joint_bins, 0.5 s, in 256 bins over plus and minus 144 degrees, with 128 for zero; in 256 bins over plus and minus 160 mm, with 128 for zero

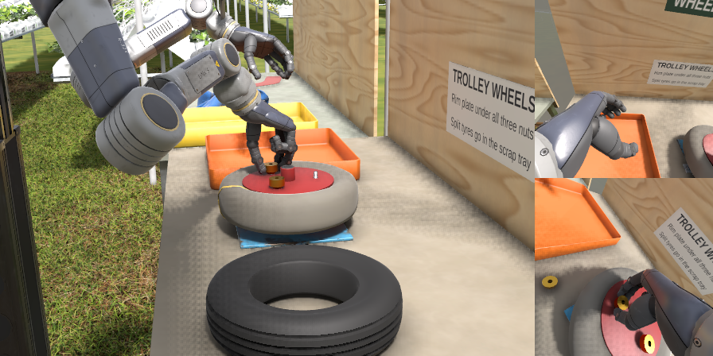R joints 45 41 -101 109 17 -69 42, 414 -28 107, 0 0 -100, 89 45 0, 20, tips 17 30 124, 24 65 125, 6 65 124, -10 40 64, -22 40 58. L joints 95 30 -68 109 65 -71 18, 462 295 240, 23 -64 -73, -96 -27 -6, 63, tips 15 -8 124, 21 -86 125, 4 -86 125, -12 -87 122, -28 -89 109. Torso joints 716. Base. Camera 285 -1257 457, 9 95 -29, 99 -11 -3

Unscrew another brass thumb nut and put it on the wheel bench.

124 146 126 116 179 145 71 11 127 130 127 128 124 126 128 125 127 128 128 125 128 128 126 128 128 128 128 128 128 128 170 128 128 128 128 128 128 128 128 128 128 128 128 128 128 128 128 128 128 128
